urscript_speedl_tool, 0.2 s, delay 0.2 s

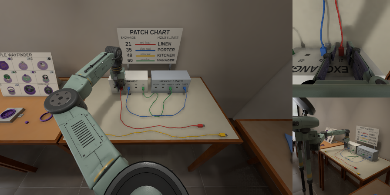R -178 482 584, 0 100 0, -100 0 -1, 30. Base. Head 0 45. Camera 551, 0 70 71, 100 0 0

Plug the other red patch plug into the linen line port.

speedl(in_tool([0.043, -0.017, -0.077, 0.00, 0.00, 0.08]), a=5)
rq_move(191)
set_base([0.000, 0.000, 0.00])
set_head([0.00, 0.00])
